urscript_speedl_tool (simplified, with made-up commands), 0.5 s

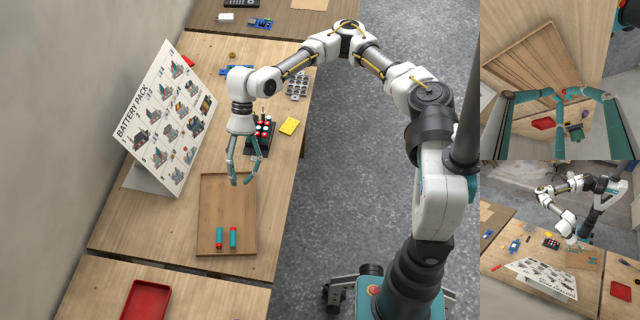R -82 1276 914, -10 82 -57, 54 -44 -72, 27, tips 0 -20 199, 18 10 199, -17 10 199. Base. Camera 2176, -5 79 61, 100 6 0

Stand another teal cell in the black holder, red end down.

speedl(in_tool([-0.085, 0.060, 0.123, -0.10, 0.15, 1.87]), a=5)
rq_move(216)
set_thumb([0.000, 0.000, 0.000])
set_index([0.000, 0.000, 0.000])
set_middle([0.000, 0.000, 0.000])
set_base([0.000, 0.000, 0.000])
